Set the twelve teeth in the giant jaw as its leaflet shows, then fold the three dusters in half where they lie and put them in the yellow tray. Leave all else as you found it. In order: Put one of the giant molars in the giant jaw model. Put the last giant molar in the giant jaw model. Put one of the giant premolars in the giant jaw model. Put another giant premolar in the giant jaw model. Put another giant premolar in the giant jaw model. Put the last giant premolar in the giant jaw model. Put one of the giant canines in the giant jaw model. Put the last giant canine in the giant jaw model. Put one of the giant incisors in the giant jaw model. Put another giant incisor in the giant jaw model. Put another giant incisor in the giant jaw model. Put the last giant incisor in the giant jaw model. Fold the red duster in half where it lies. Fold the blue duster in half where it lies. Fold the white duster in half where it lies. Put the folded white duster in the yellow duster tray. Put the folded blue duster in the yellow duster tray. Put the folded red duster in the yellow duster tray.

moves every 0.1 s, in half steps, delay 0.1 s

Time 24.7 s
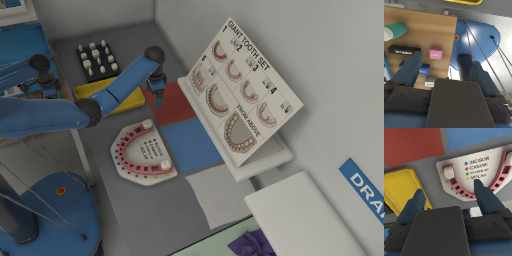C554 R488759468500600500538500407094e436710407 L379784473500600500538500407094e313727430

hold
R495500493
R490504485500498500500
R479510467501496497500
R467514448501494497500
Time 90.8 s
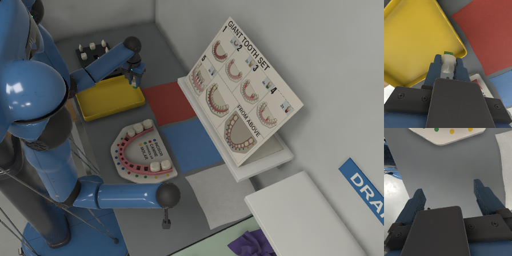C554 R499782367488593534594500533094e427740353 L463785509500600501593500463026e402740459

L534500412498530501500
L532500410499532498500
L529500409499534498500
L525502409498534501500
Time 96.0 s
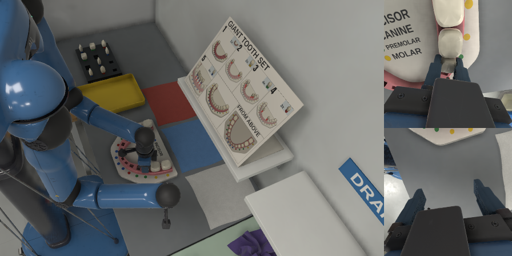C554 R499782367488593534594500533094e427740353 L483803410500600500501500400026e411739444

hold
hold
hold
hold
hold
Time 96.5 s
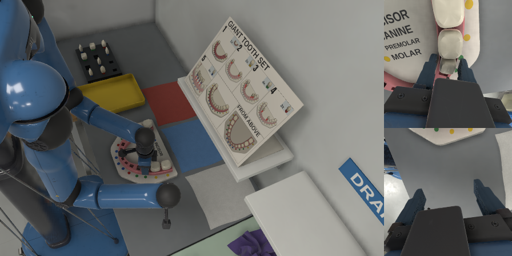C554 R499782367488593534594500533094e427740353 L483804410500600500501500400042e411739444

hold
L500490500
L498476501
L498458501
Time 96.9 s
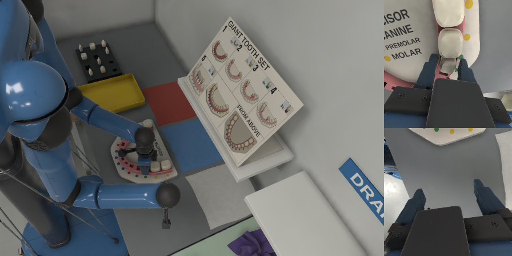C554 R499782367488593534594500533094e427740353 L483803410500600500501500400042e411739444

L499446503500498500500
L495454526500492500500
L491470553500484500500
L487484576500478500500
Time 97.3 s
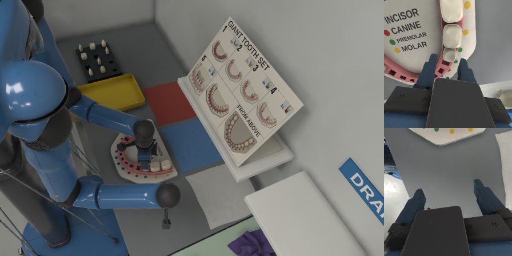C554 R499782367488593534594500533094e427740353 L482793412500600500503500400042e409739445

L483494588500474500500
L481500593501472502500
L483500595501472502500
L482498593502472499500
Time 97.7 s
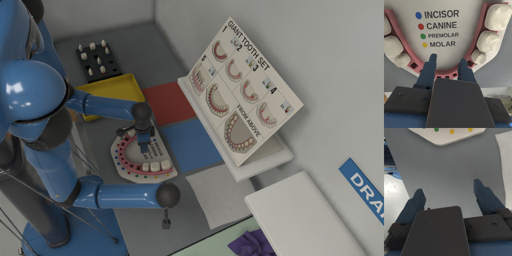C554 R499782367488593534594500533094e427740353 L478791431500600499522499403042e401740450

L482498593502472499500
L483500595502472499500
L483500595502472499500
L483500595503472501500
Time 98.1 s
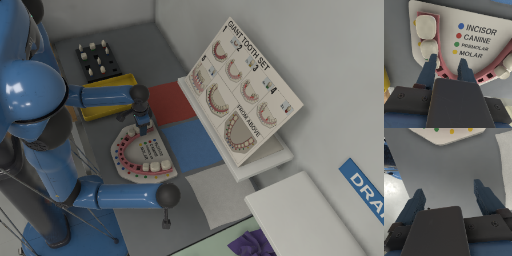C554 R499782367488593534594500533094e427740353 L474790452500600499543499410042e395741452

L483500595501472502500
L481498593500472500500
L478498592502472499500
L473500592503472501500
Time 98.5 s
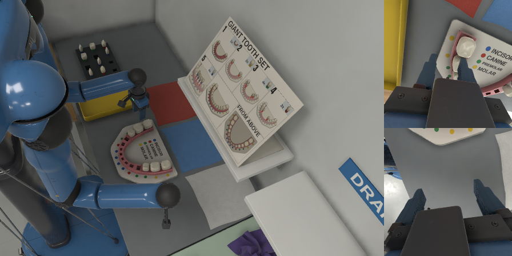C554 R499782367488593534594500533094e427740353 L470790473500600499561499421042e393741452

L472500593503472501500
L466500590503470501500
L464500589503470501500
L461498588502470499500
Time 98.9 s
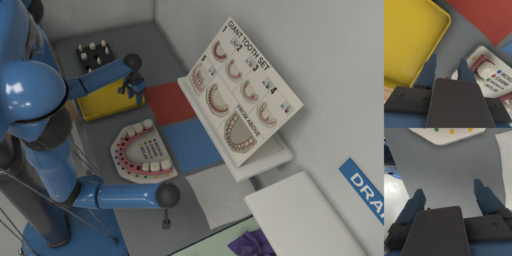C554 R499782367488593534594500533094e427740353 L463790493500600499577500437042e395741453

L458498585500470500500
L453500583501470502500
L448500582503470501500
L445500579503472501500
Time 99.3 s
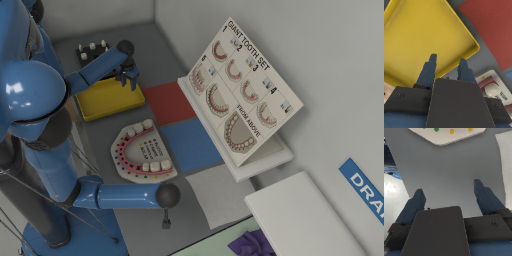C554 R499782367488593534594500533094e427740353 L453790511500600499590499456042e397740456

L442500576501472502500
L439500575500472500500
L436500572502472499500
L432500567503472501500
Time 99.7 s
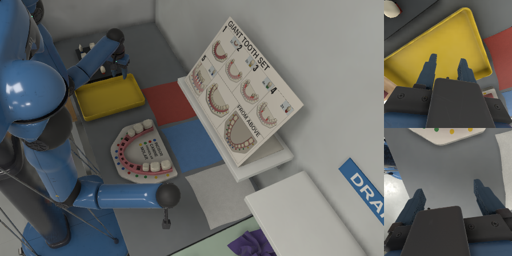C554 R499782367488593534594500533094e427740353 L440790528501600499597499477042e399740461

L429500566501472502500
L428500562501472502500
L427500561501472502500
L425500561501472502500
